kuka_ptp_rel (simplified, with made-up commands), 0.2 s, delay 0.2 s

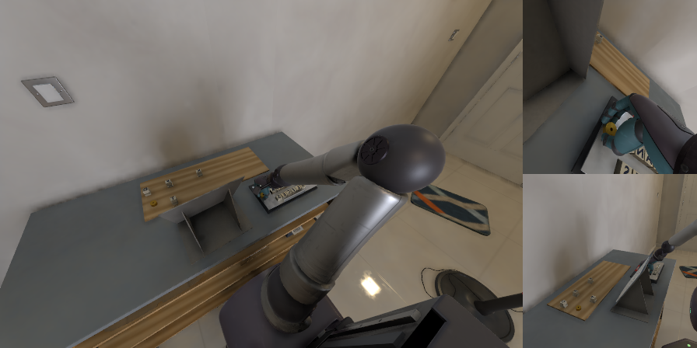R joints 83 27 58 125 -4 10 -35, 433 -143 790, -1 1 -100, 100 8 -1, 17, tips 13 30 124, 26 59 125, 6 65 124, -10 42 56, -22 42 51. Torso joints 520. Base. Head -31 44. Camera 10 113 1409, 61 -37 -70, -51 -86 0

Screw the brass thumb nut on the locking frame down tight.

GRIP(1.6)
SET_thumb({thumb_x -2.8, thumb_y -0.8, thumb_z 0.5})
